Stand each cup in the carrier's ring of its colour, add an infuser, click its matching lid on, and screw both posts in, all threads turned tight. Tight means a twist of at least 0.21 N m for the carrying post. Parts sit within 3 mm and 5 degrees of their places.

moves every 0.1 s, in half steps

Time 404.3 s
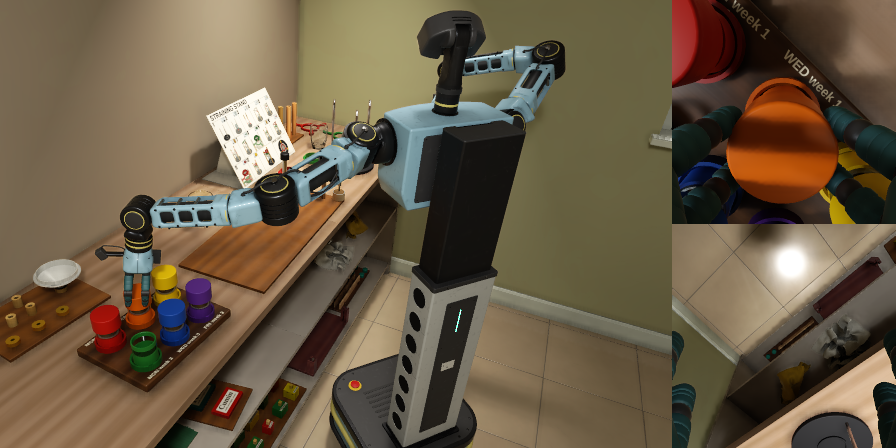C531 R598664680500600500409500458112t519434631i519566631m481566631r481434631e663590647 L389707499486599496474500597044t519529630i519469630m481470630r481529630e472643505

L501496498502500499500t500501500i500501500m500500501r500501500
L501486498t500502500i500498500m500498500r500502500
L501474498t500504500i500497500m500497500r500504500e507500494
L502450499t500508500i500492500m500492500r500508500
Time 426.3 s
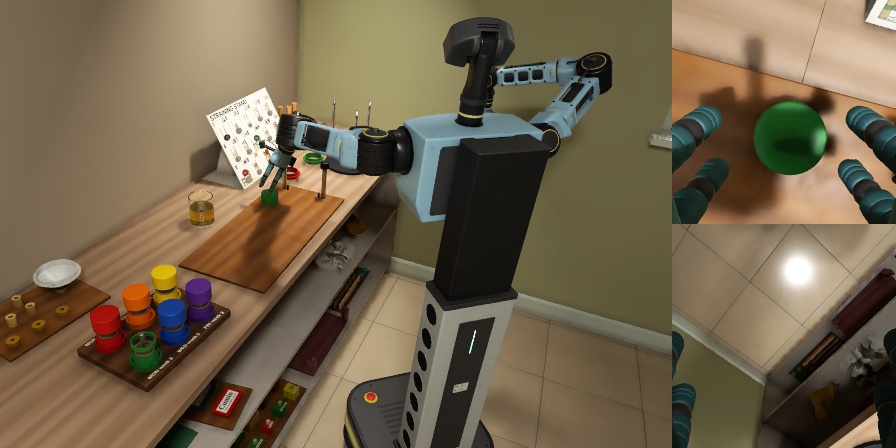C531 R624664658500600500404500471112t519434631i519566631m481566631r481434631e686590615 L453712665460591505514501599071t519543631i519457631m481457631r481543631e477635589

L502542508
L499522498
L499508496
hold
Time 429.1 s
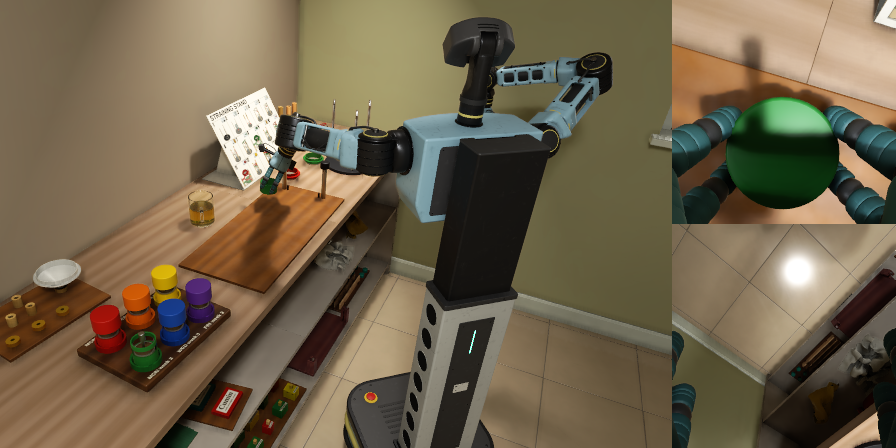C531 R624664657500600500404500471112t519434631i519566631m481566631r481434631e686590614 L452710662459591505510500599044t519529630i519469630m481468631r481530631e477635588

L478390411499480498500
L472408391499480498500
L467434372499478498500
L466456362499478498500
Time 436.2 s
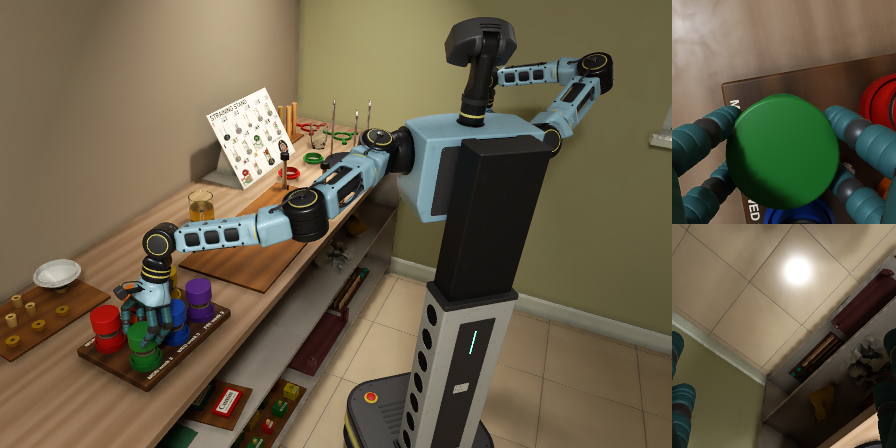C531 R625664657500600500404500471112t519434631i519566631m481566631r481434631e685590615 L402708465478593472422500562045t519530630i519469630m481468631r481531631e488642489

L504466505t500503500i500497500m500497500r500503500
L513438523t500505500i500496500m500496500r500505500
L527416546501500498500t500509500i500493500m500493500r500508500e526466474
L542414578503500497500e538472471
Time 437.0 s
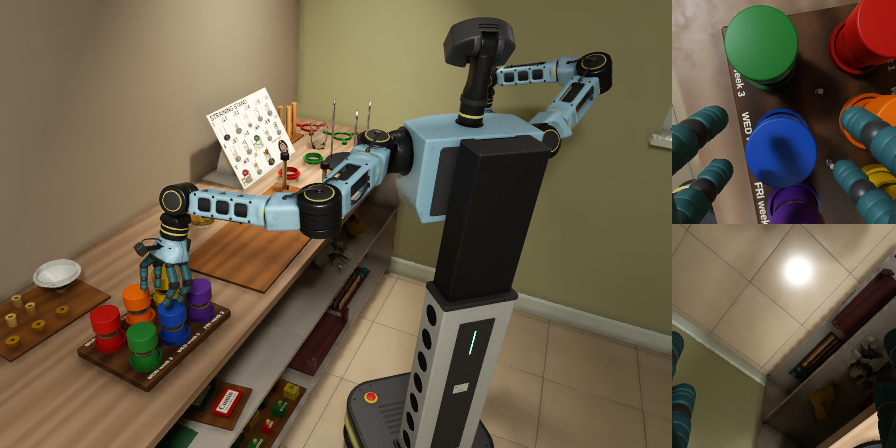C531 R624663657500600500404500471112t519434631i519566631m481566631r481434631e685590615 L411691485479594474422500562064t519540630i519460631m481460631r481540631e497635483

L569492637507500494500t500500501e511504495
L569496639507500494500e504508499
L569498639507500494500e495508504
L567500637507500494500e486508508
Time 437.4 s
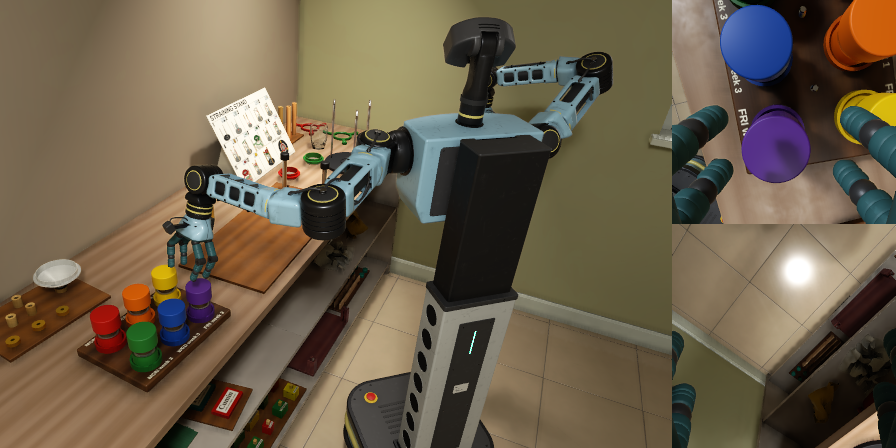C531 R624663657500600500404500471112t519434631i519566631m481566631r481434631e685590615 L421690506481596477422500562064t519540631i519460631m481460631r481540631e498635482

L567500637507500494500e473508516
L567500637507500494500e466508520
L567500639507500494500e457508526
L569500639507500494500e451508532
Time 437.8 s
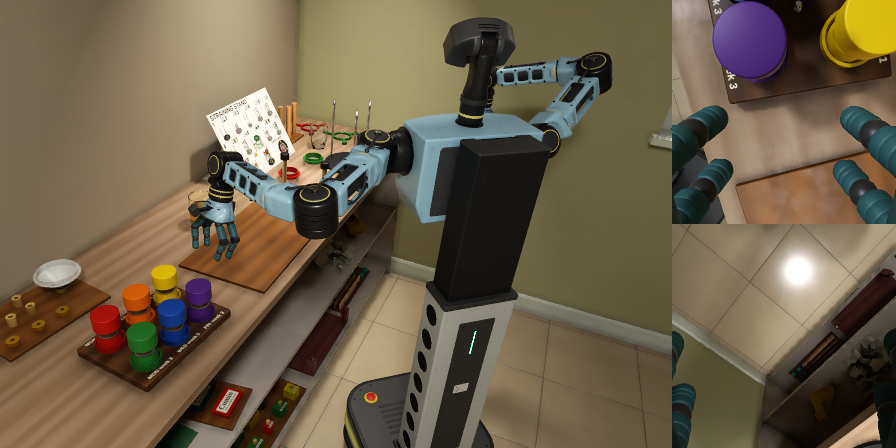C531 R624664657500600500404500471112t519434631i519566631m481566631r481434631e685590615 L431690528484597480422500562064t519540631i519460631m481460631r481540631e494637485

L569498639507500494500e443506541
L567498637507500494500e437506549
L567498637507500494500e431504558
L567500637507500494500e427500568
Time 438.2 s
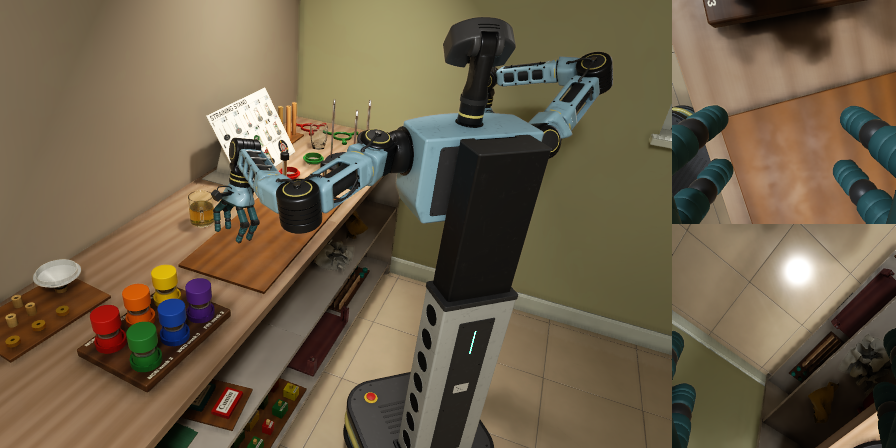C531 R624664657500600500404500471112t519434631i519566631m481566631r481434631e685590615 L441690549486597482422500562064t519540631i519460631m481460631r481540631e484637491

L569500637507500496500e426496578
L569498637507500496500
L569498637507500496500
L569498637507500494500
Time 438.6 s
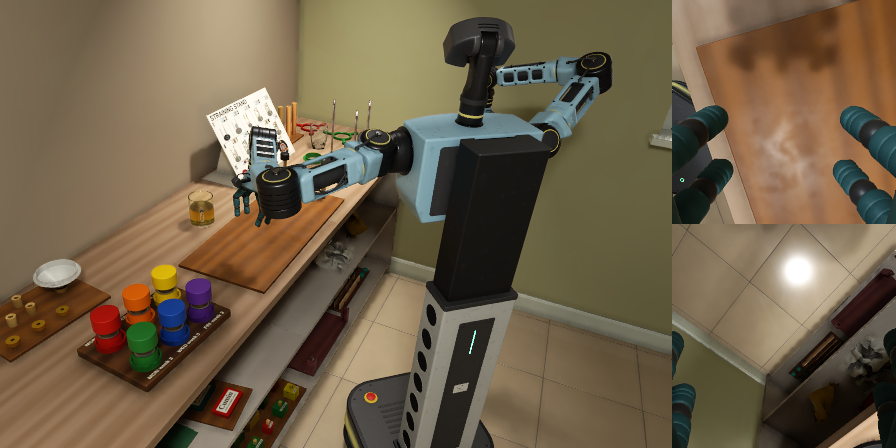C531 R624664657500600500404500471112t519434631i519566631m481566631r481434631e685590615 L451690571488598485422500562064t519540631i519460631m481460631r481540631e472636504

L569498637507500494500
L569498639507500494500
L569498637507500494500
L569500639507500496500
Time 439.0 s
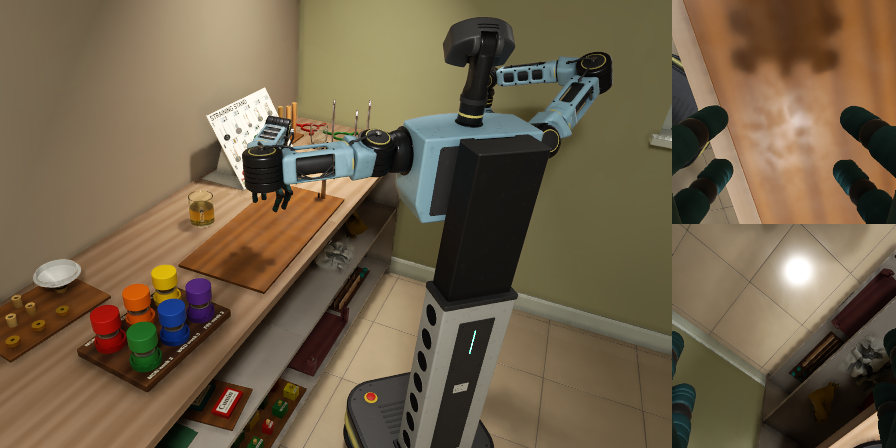C531 R624664657500600500404500471112t519434631i519566631m481566631r481434631e685590615 L460690590490599487422500562064t519540631i519460631m481460631r481540631e463630523

L569500637507500496500
L569500639507500496500
L569498639507500496500e501464641
L569498639507500496500
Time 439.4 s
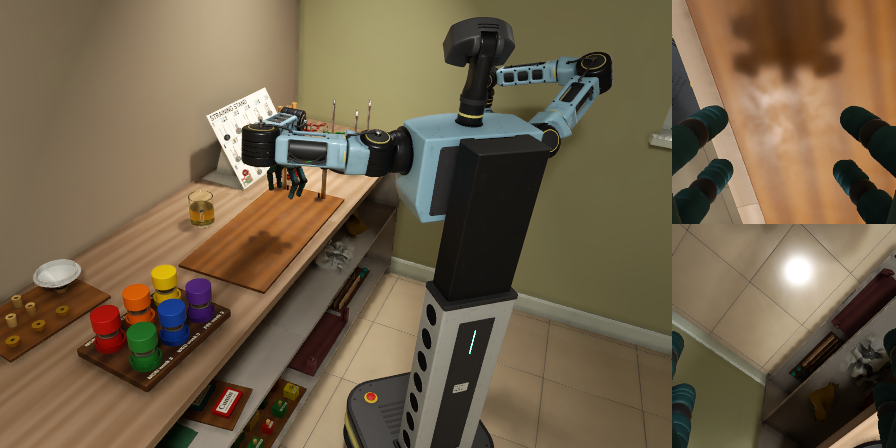C531 R624664657500600500404500471112t519434631i519566631m481566631r481434631e685590615 L471691614493599490421500562064t519540631i519460631m481460631r481540631e460625545

L567498637509500495500
L567498637509500495500
L567498637509500495500
L569498639507500496500
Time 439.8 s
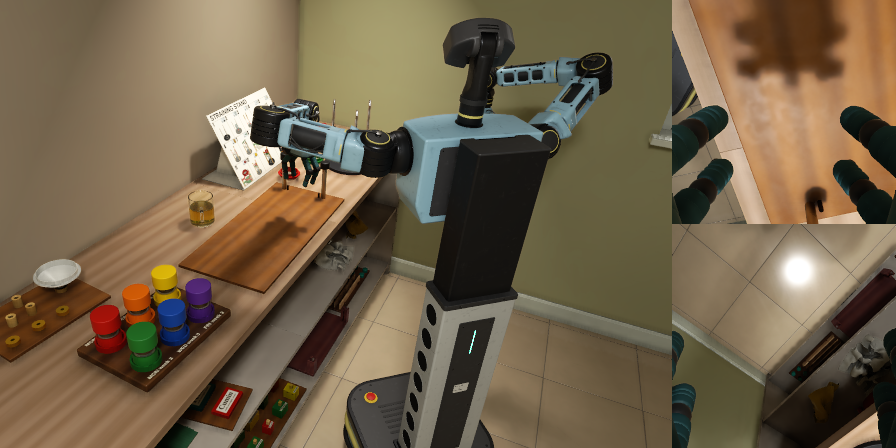C531 R624664657500600500404500471112t519434631i519566631m481566631r481434631e685591614 L481691635495600493421500562064t519540631i519460631m481460631r481540631e464622566

L569498639507500496500
L569498639507500496500
L569498637509500495500
L566498633509500495500
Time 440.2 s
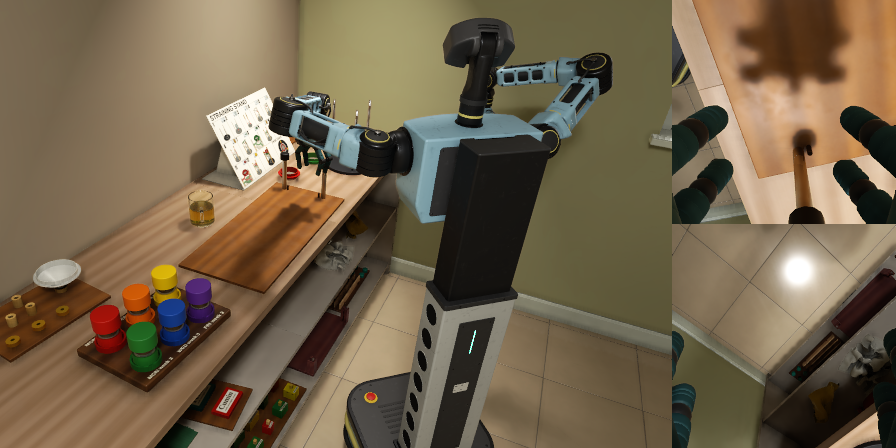C531 R624664657500600500404500471112t519434631i519566631m481566631r481434631e685591614 L491691657497600495421501562064t519540631i519460631m481460631r481540631e475623586

L563498624509500495500
L550498600
L539498572507500496500
L522498542506500498500
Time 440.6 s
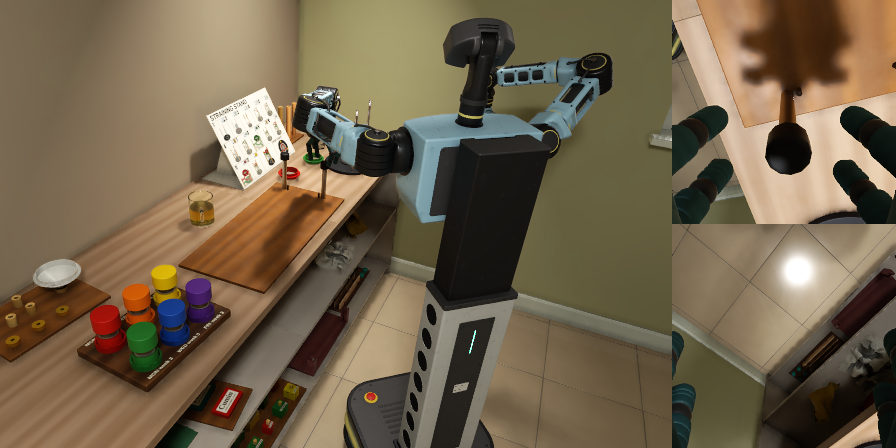C531 R624664658500600500404500471112t519434631i519566631m481566631r481434631e686591614 L499690674500600498421501562064t519540631i519460631m481460631r481540631e489625600

hold
L504498505
hold
hold
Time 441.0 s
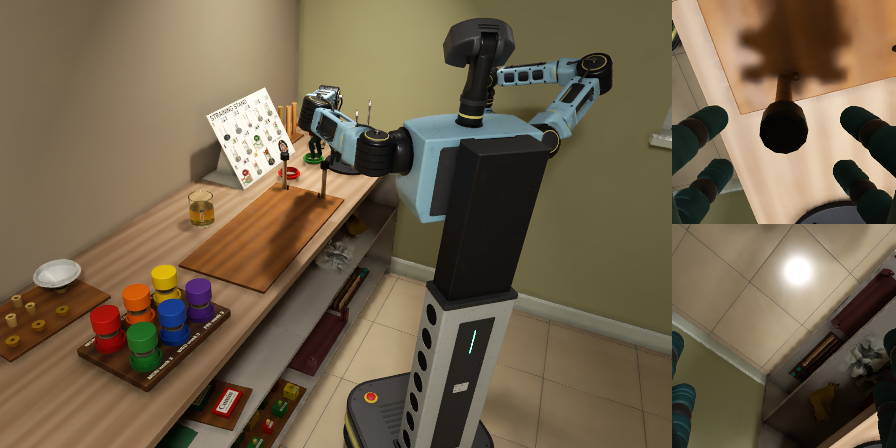C531 R624664657500600500404500471112t519434631i519566631m481566631r481434631e686591614 L501690677500600500421500562064t519540631i519460631m481460631r481540631e492626601

hold
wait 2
L496500495
hold
hold
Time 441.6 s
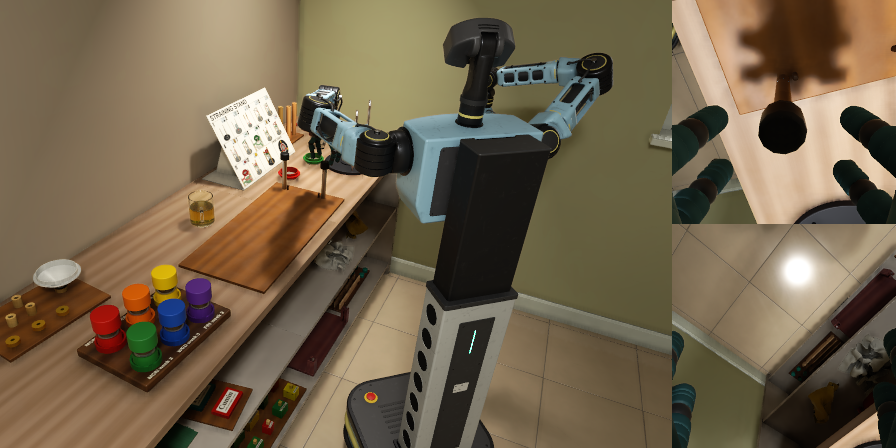C531 R624664657500600500404500471112t519434631i519566631m481566631r481434631e686591614 L500691677500600500421500562064t519540631i519460631m481460631r481540631e491626601

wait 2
L501502496t500495500i500506501m500505501r500495501
L501504496
L501508496t500495500m500505500r500495500
L501512496t500495500i500505500m500505500r500495500
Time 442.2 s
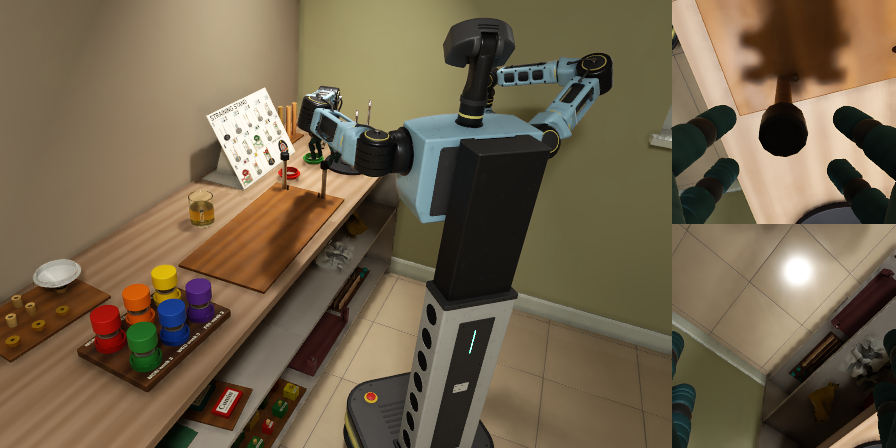C531 R624664657500600500404500471112t519434631i519566631m481566631r481434631e686591614 L500691677500600500421500562054t519535631i519465631m481464631r481535631e491626601

L501514496t500495500i500505500m500505500r500495500
L501514496t500495500i500505500m500505500r500495500
L501514498t500495500i500505500m500505500r500495500
L501514498t500495500i500505500m500505500r500495500
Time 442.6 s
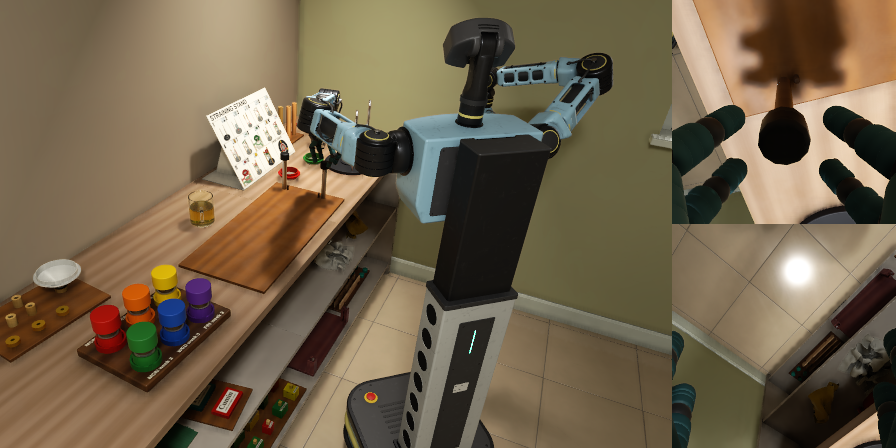C531 R624664657500600500404500471112t519434631i519566631m481566631r481434631e686591614 L501694677500600500421500562043t519529631i519470631m481469631r481530631e491627601

L501514496t500495500i500506500m500505500r500495500
L499514496t500494500i500506500m500506500r500495500
L499512496t500494500i500506500m500506500r500494500
L499510498t500494500i500506500m500506500r500494500
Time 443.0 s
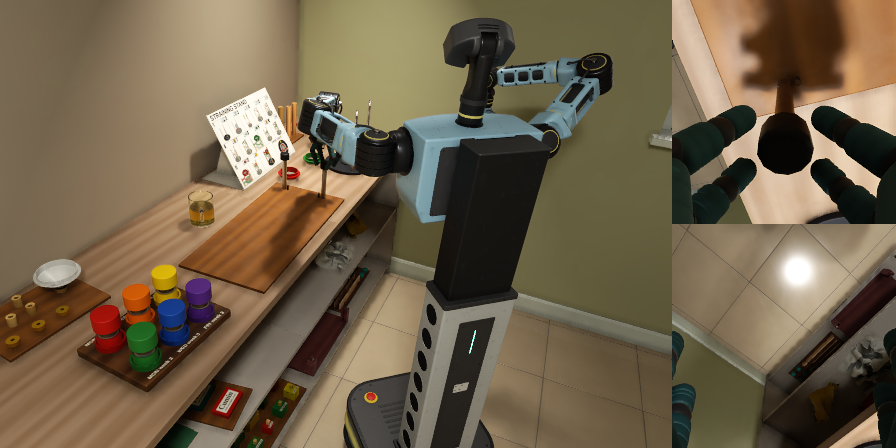C531 R624664657500600500404500471112t519434631i519566631m481566631r481434631e686591614 L501696677500600500421500562029t519522631i519477631m481476631r481524631e491629601

L499506498t500494500i500506500m500506500r500494500
L499504498t500494500i500506500m500506500r500494500
L499502496t500494500i500506500m500506500r500494500
Lt500494500i500506500m500506500r500494500
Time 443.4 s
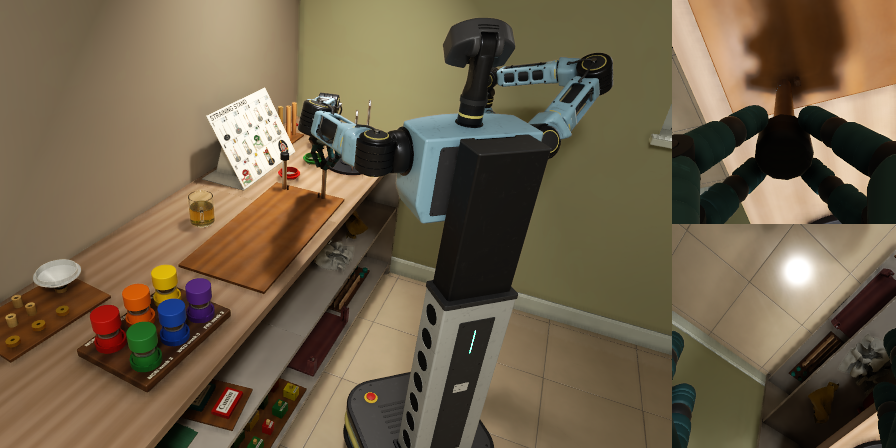C531 R624664657500600500404500471112t519434631i519566631m481566631r481434631e686591614 L501697677500600500421500562015t519515631i519484631m481483631r481517631e492629601

Lt500494500i500506500m500506500r500494500
Lt500499500i500503500m500501500r500494500
Lt500495498i500508497m500508497r500492497
Lt500490495i500516493m500516493r500485493
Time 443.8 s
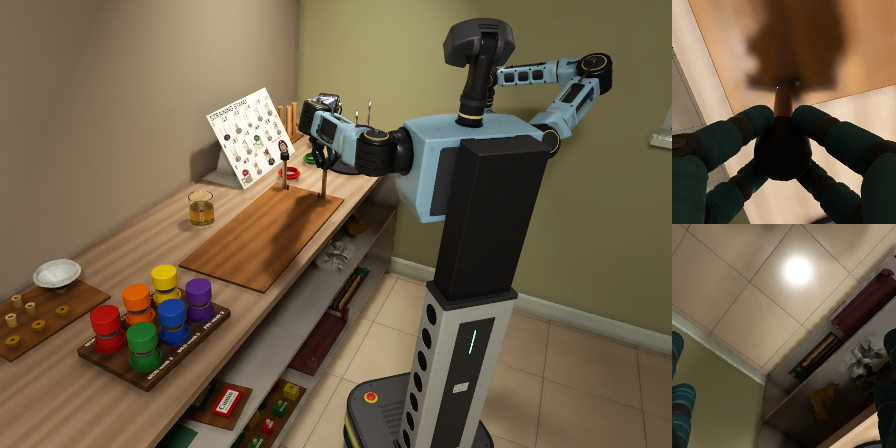C531 R624664657500600500404500471112t519434631i519566631m481566631r481434631e686591614 L501697677500600500421500562009t519512632i519487632m481485632r481513632e492629601

L498486494t500486493i500522489m500523489r500480490
L494470487500498500500m500521490r500481490
L482450464500488500500i500519490
L467440434500474500500
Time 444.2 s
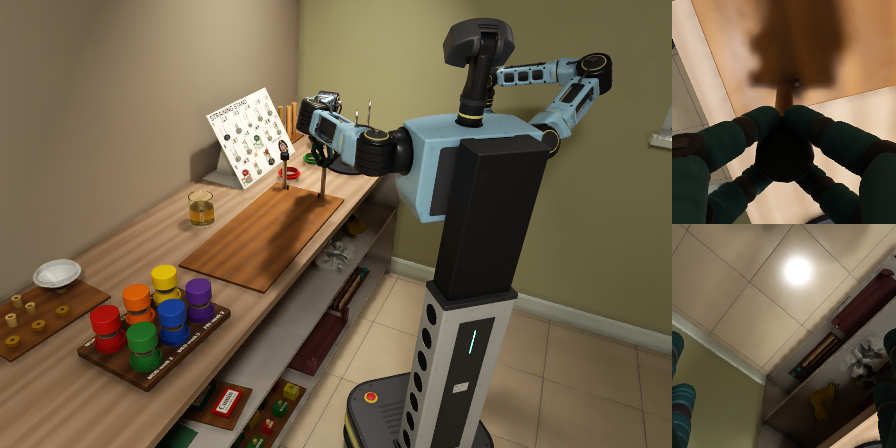C531 R624664658500600500404500471112t519434631i519566631m481566631r481434631e686591614 L500694676500600500421500561001t520507629i519490630m481488631r481512631e489627600

L449444404500456500500e409454419
L437454383500442500500
L429470370499434498500
L428482364499430498500
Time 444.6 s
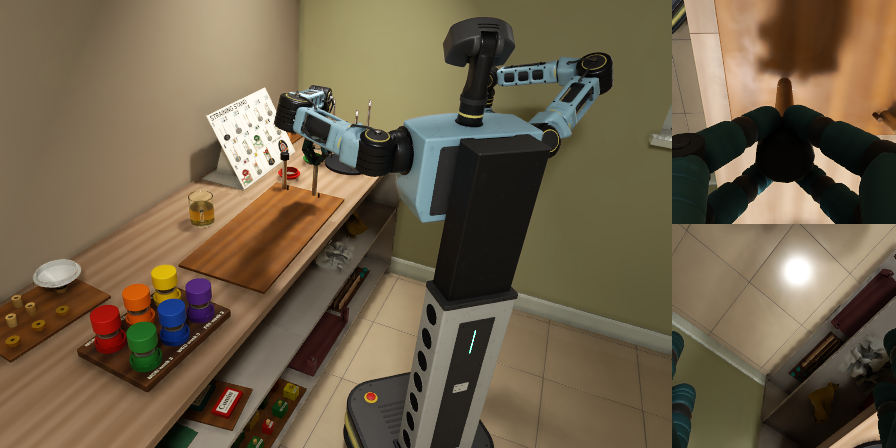C531 R624664657500600500404500471112t519434631i519566631m481566631r481434631e686590614 L491686660499600501407499538001t520507629i519490630m481488631r481512631e474621585

L428490364498428499500
L429494364498428499500
L429498364498428499500
L429500364498428501500
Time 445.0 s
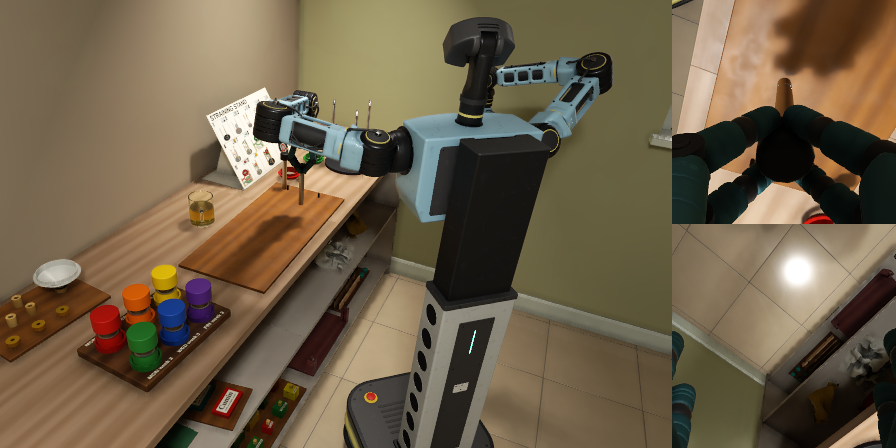C531 R624664657500600500404500471112t519434631i519566631m481566631r481434631e686590615 L480685639500600501400500501001t520507629i519490630m481488631r481512631e463621565

L428498364498428501500
L428498364498428501500
L428498364498428499500
L429498364498428501500
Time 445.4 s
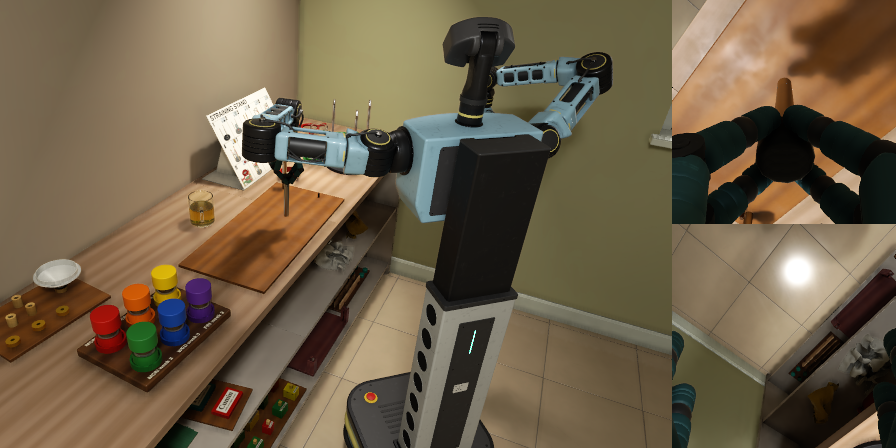C531 R624664657500600500404500471112t519434631i519566631m481566631r481434631e685590615 L469685619500600501407500463001t520507629i519490630m481488631r481512631e460625542

L429500364498428501500
L429500364498428501500
L428500364498428501500e538544380
L428498364498426501500e545546386
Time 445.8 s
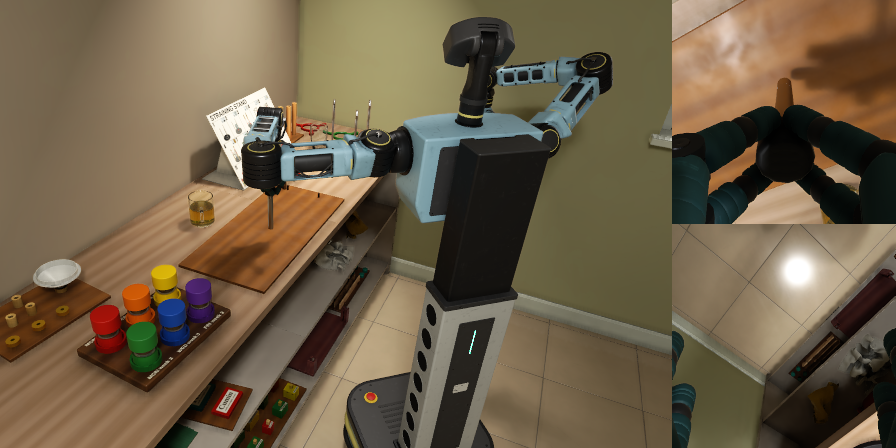C531 R624664657500600500404500471112t519434631i519566631m481566631r481434631e685590615 L458685598500600501428500431001t520507629i519490630m481488631r481512631e463631521

L428498366498426501500
L429500364498428501500
L429500364498428501500
L429498364498428501500e558528424
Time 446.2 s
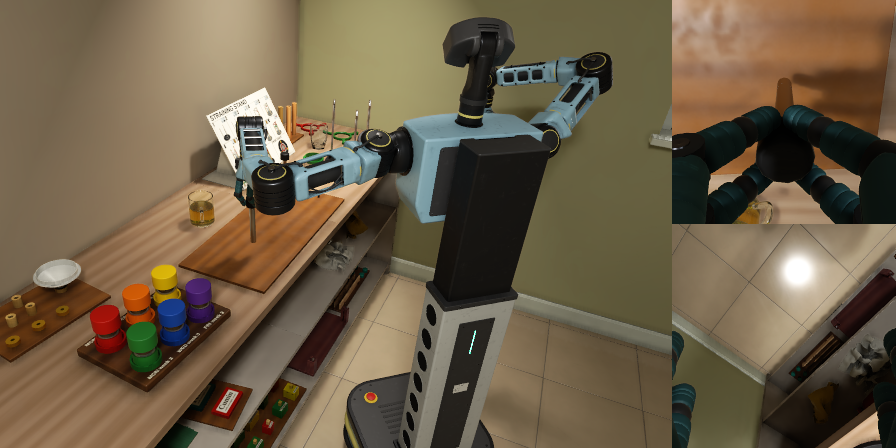C531 R624664657500600500404500471112t519434631i519566631m481566631r481434631e685590615 L447686578500600501459501409001t520507629i519490630m481488631r481512631e472637505

L429498364498428501500e557526435
L428498364498428501500e553522444
L428498364498428501500e547516454
L428498364498426501500e541512462
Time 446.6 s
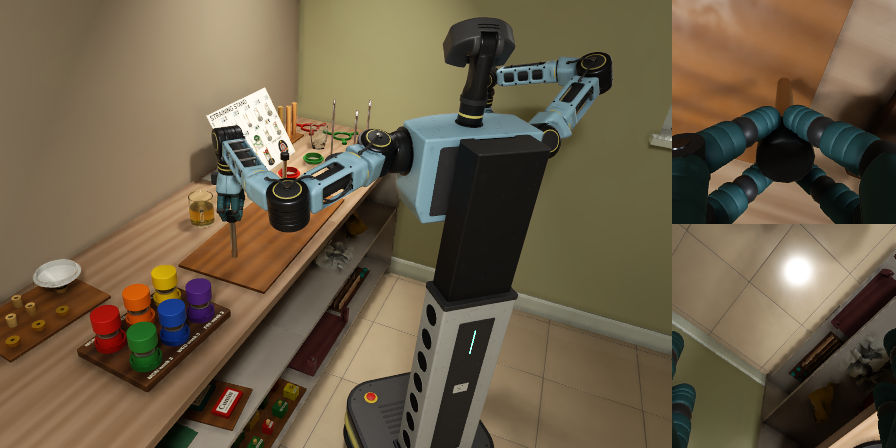C531 R624664657500600500404500471112t519434631i519566631m481566631r481434631e685590615 L435685557500600501496501400001t520507629i519490630m481488631r481512631e480641496

L429498362498426501500e535508470
L429498362498426501500e529504476
L429498362498428501500e522500482
L429498364499428502500e510500491
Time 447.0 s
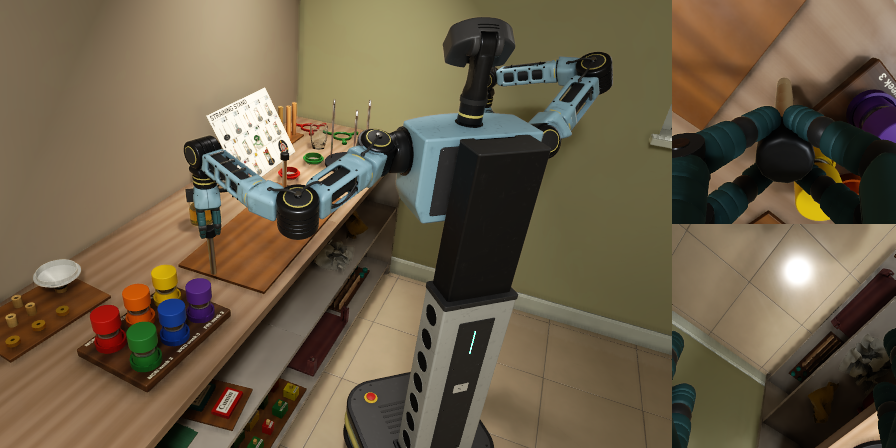C531 R624664657500600500404500471112t519434631i519566631m481566631r481434631e685590615 L424685536501600501535501406001t520507629i519490630m481488631r481512631e485642492

L429498364499428502500
L429500364499428502500
L430502368498428501500
L435504377496430501500
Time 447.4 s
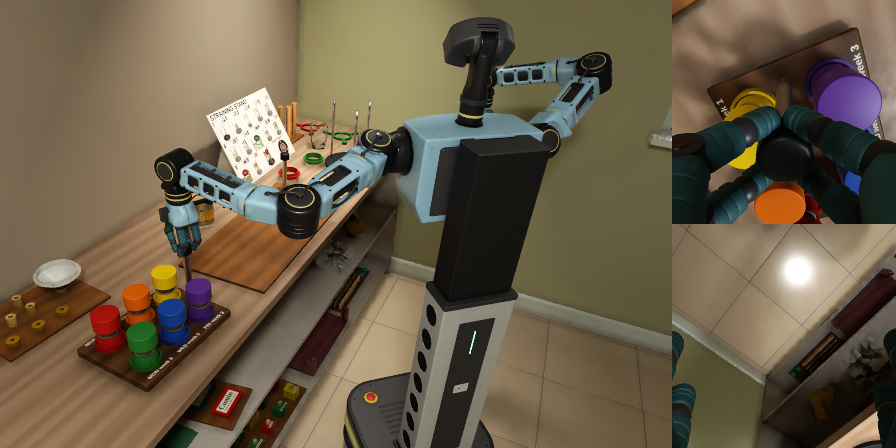C531 R624663657500600500404500471112t519434631i519566631m481566631r481434631e685590615 L413686516501600501567501426001t520507629i519490630m481488631r481512631e485641492

L450506400496436501500
L466506428497446503500e481500515
L482504457499464502500e490500509
L492502479499480502500e495504505
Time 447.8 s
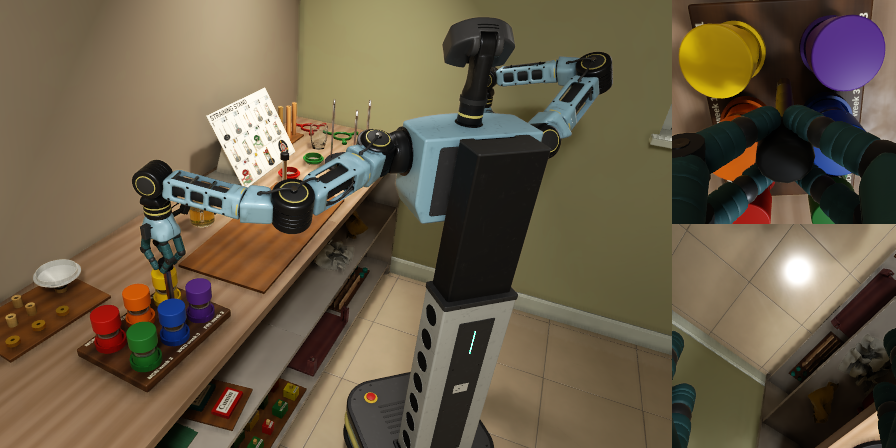C531 R624663657500600500404500471112t519434631i519566631m481566631r481434631e685590615 L406687503501600501586500450001t520507629i519490630m481488631r481512631e482640494

hold
hold
hold
hold
hold
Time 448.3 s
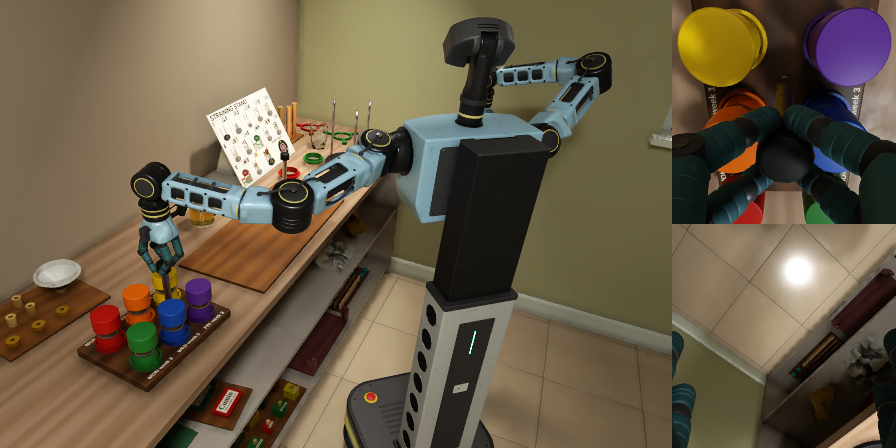C531 R624663657500600500404500471112t519434631i519566631m481566631r481434631e685590615 L406688502500600500588500453001t520507629i519490630m481488631r481512631e482640494

hold
L504496501
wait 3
L504498499
L504502501498500501500
L504506501
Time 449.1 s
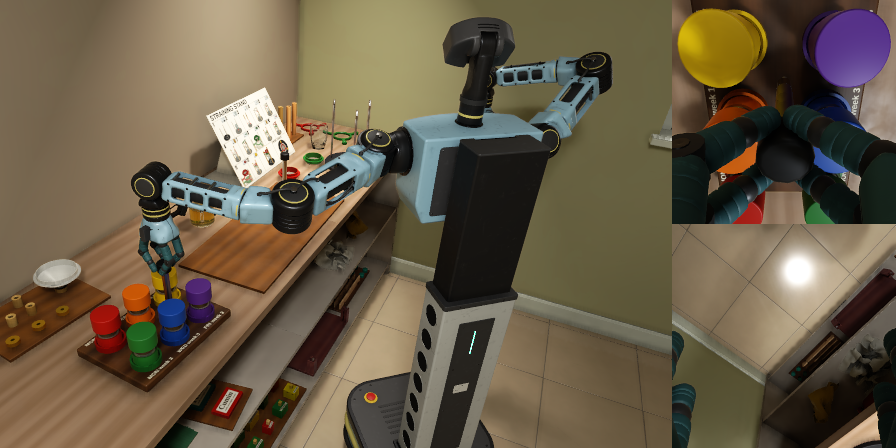C531 R624663657500600500404500471112t519434631i519566631m481566631r481434631e685590615 L406688502500600500588500453001t520507629i519490630m481488631r481512631e482640494

L503510503496500501500
L502512501
L502512501
L502512499
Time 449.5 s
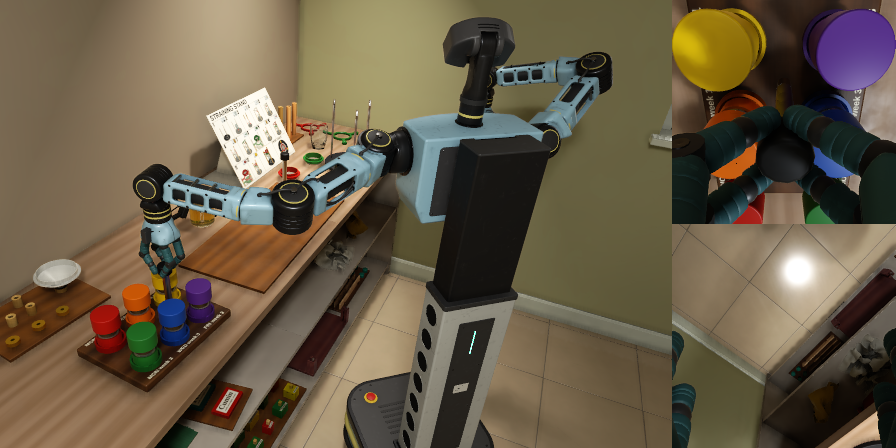C531 R624663657500600500404500471112t519434631i519566631m481566631r481434631e685590615 L406690502500600498588499453001t520507629i519490630m481488631r481512631e482640494

L504512499
L504512499
L504512499
L502510499
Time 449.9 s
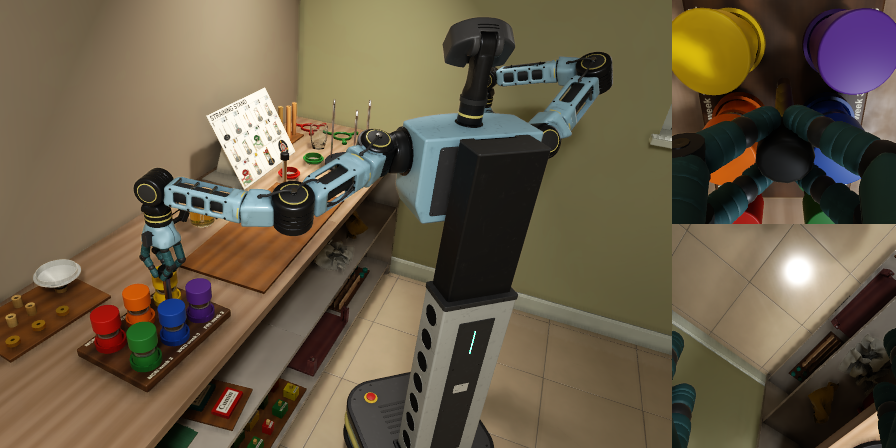C531 R624664657500600500404500471112t519434631i519566631m481566631r481434631e685590615 L406692502500600498588499453001t520507629i519490630m481488631r481512631e482641494

hold
hold
L502498499
hold
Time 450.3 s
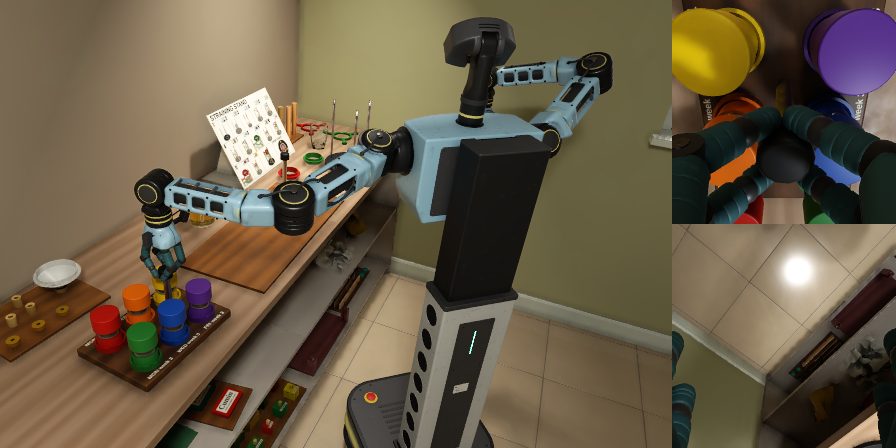C531 R624664657500600500404500471112t519434631i519566631m481566631r481434631e685590615 L406692502500600498588500453000t520507629i519491630m481489630r481513631e482641494

hold
hold
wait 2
L501500498502516499500
L501502498504536499500
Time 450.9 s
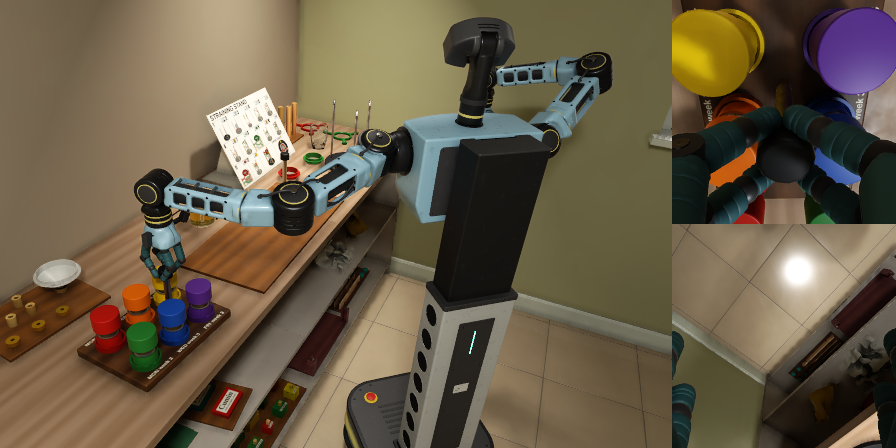C531 R624663657500600500404500471112t519434631i519566631m481566631r481434631e685590615 L406692502500600499586500450000t520507629i519491630m481489630r481513631e482641494

L501502496504574499500
L501502498502608499500e499494498
L501502498502634499500
L501502498499646498500
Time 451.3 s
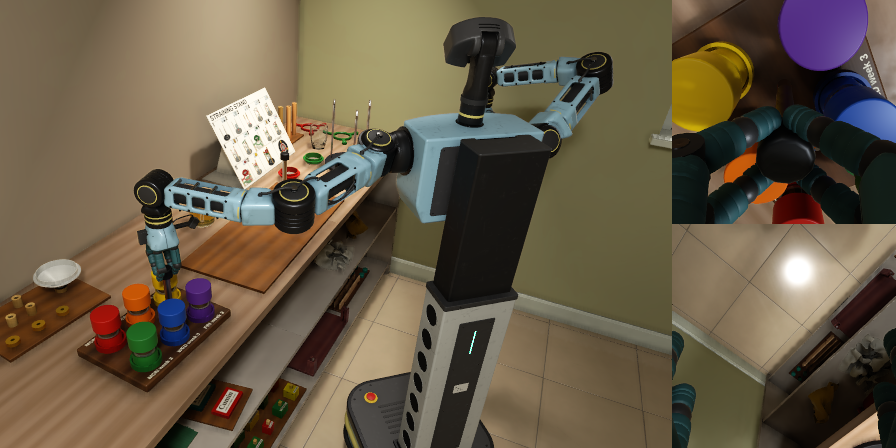C531 R624664657500600500404500471112t519434631i519566631m481566631r481434631e685590615 L406692502500600500547500412000t520507629i519491630m481489630r481513631e482640494

L501502498499650498500e499490498
L499502498500652500500
L499502498500652500500e499494498
L499502498500652500500
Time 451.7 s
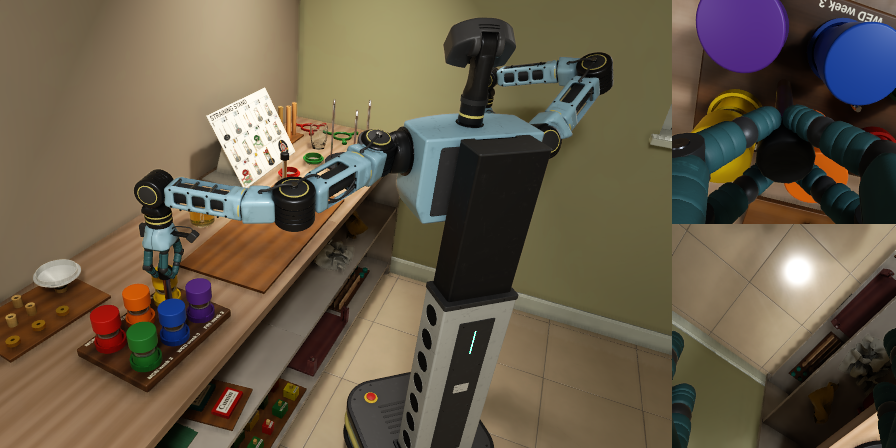C531 R624664657500600500404500471112t519434631i519566631m481566631r481434631e685590615 L406692502499600500469500405000t520507629i519491630m481489630r481513631e482638493

L499502498499652498500e498492501
L499502498499654498500
L499502498499654498500e499498502
L499502498500654500500
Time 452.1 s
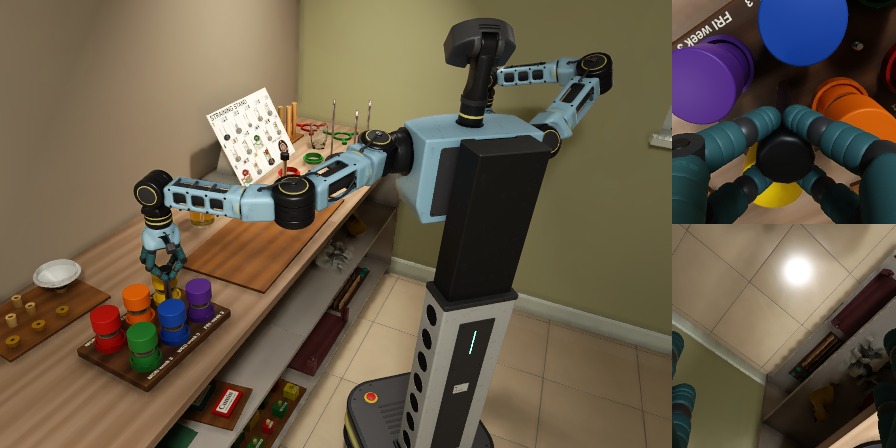C531 R624663657500600500404500471112t519434631i519566631m481566631r481434631e685590615 L406692502500600500409500458000t520507629i519490630m481489630r481513631e482637493

L499502498500652500500
L499502498500652500500e498496501
L500502500500652500500
L500502500498652501500
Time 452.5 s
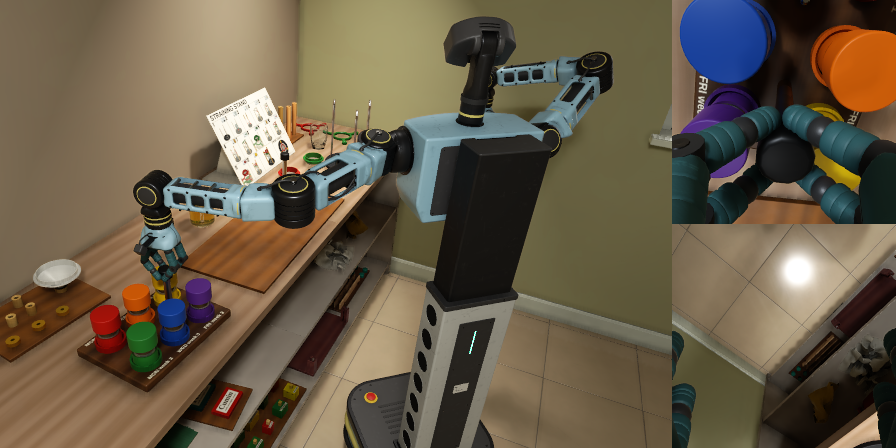C531 R624664657500600500404500471112t519434631i519566631m481566631r481434631e685590615 L406692502500600501404500527000t520507629i519490630m481489630r481513631e482636493

L500502500498652501500e498492499
L500502500498652501500
L500502500500652500500e498500501
L500502500500652500500
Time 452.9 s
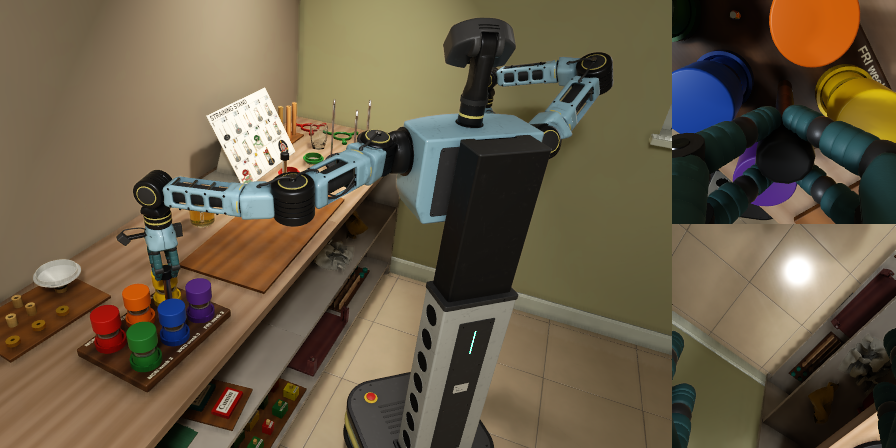C531 R624663657500600500404500471112t519434631i519566631m481566631r481434631e685590615 L406693502500600500463500593000t520507629i519491630m481489630r481513631e482635493

L500502500500652500500
L502502499500654500500e500500500
L502502499500654500500
L502502499500654500500
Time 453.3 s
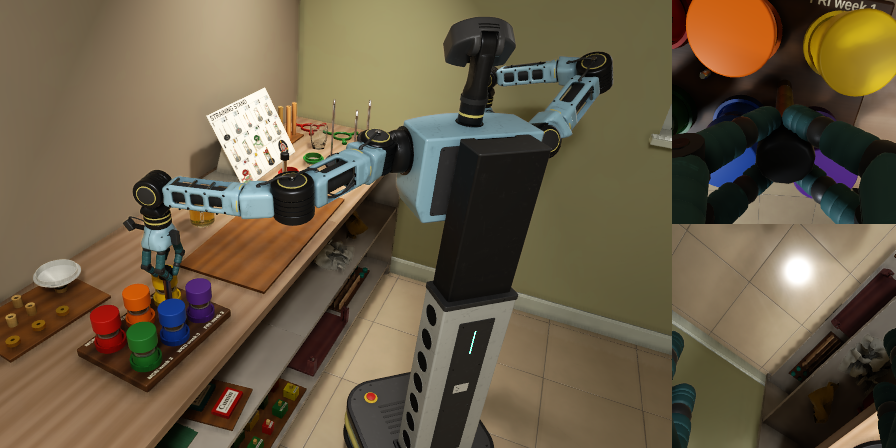C531 R624663657500600500404500471112t519434631i519566631m481566631r481434631e685590615 L406693502500600500542500591000t520507629i519491630m481489630r481513631e482634493

L502502499500652500500e500500500
L502502499500652500500
L502502499500652500500
L502502499500646500500e500500500
